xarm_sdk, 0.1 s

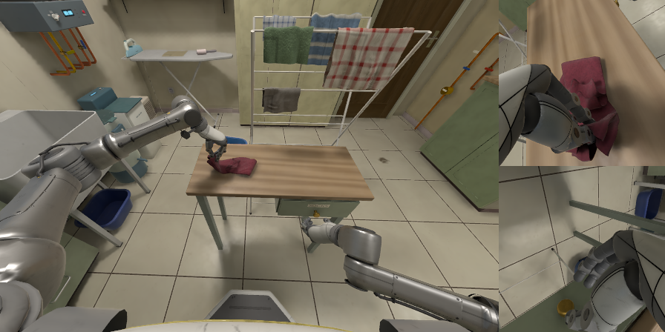R 431 -267 745, 76 -31 -57, -8 83 -55, 39, tips 14 23 134, 25 78 135, 7 79 135, -11 79 132. L 649 162 892, -3 18 -98, -19 97 18, 0, tips 17 -41 135, 26 -56 136, 4 -53 135, -11 -51 131. Base. Camera 135 2 1386, 69 2 -73, 3 -100 0
right.set_servo_cartesian([431.4, -267.5, 745.3, -136.2, 37.7, -144.4])
right.set_gripper_position(322)
right.move_thumb(14.0, 23.1, 134.4)
right.move_index(25.2, 78.2, 135.5)
right.move_middle(6.5, 78.9, 135.1)
right.move_ring(-11.1, 79.1, 131.7)
left.set_servo_cartesian([648.5, 161.8, 892.3, 169.3, 0.5, -169.2])
left.set_gripper_position(0)
left.move_thumb(16.9, -41.4, 135.3)
left.move_index(25.5, -55.6, 136.1)
left.move_middle(3.7, -53.2, 135.1)
left.move_ring(-11.2, -51.4, 131.5)
base.move(0.0, 0.0, 0.0)

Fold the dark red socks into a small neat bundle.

right.set_servo_cartesian([432.6, -266.0, 741.9, -129.3, 39.2, -137.6])
right.set_gripper_position(320)
right.move_thumb(14.1, 22.9, 134.4)
left.set_servo_cartesian([654.7, 132.9, 905.5, 162.5, 0.7, -175.0])
left.move_thumb(23.6, -87.2, 109.5)
left.move_index(18.8, -29.5, 122.7)
left.move_middle(5.7, -41.0, 128.3)
left.move_ring(-11.2, -52.3, 131.5)
base.move(0.0, -0.2, 0.0)
